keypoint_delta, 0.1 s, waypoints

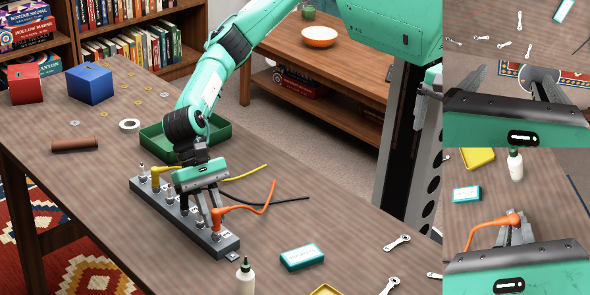R -14 845 1030, 31 77 -55, -88 1 -48, 18. L 407 603 970, 0 100 0, -64 0 77, 110. Camera 924, 0 54 84, 100 0 0

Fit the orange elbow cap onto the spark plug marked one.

R500528500484501492516501510 L499501499501500499501500499
